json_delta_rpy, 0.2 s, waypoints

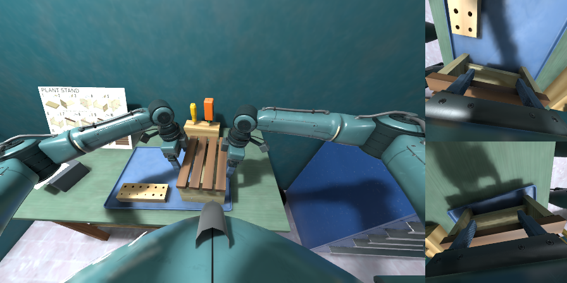R 429 -61 122, 1 15 -99, -100 9 0, 90. L 448 115 125, -2 -15 -99, 100 -9 -1, 90. Base. Head 0 45. Camera 110 0 557, 71 0 -71, 0 -100 0

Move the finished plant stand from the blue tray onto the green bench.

{"right": {"position": {"x": 0.9, "y": 11.7, "z": 0.0}, "rotation": {"roll": 1.5, "pitch": -0.5, "yaw": 0.0}}, "left": {"position": {"x": -2.1, "y": -11.6, "z": -0.1}, "rotation": {"roll": -1.3, "pitch": -0.2, "yaw": -0.1}}}
